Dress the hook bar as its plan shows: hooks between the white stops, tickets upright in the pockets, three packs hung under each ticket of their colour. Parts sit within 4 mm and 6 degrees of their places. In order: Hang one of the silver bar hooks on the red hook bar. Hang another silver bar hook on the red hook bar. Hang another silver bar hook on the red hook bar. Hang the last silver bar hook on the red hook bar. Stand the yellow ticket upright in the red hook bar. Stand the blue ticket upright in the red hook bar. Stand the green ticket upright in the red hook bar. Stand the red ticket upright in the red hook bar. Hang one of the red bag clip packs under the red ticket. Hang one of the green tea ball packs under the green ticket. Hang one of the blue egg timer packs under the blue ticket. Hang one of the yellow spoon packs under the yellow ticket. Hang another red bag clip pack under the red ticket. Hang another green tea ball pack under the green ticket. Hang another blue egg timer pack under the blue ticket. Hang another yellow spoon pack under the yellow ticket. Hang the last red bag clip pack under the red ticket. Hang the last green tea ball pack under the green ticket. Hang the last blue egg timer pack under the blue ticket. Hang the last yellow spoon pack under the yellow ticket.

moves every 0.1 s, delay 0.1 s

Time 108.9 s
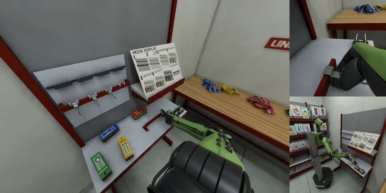C538 R543671400459578547575500566006t515532624i516561625m506544574r490540566e582605304 E456538

Rm500500497
Rt501508498i501492498m500500497r500500497
Rm500500497r500500497
Rm500500497
R500499500m500500497r500500497
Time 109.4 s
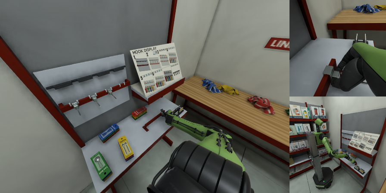C538 R543671400459578547575500566005t515532624i515561625m506544569r490540561e582605304 E456538

R500495500
R500490500501500500500m500500497r500501497
R500486500502500500500
R500483499502500500500m500500497r500501498
R500481499502500499500
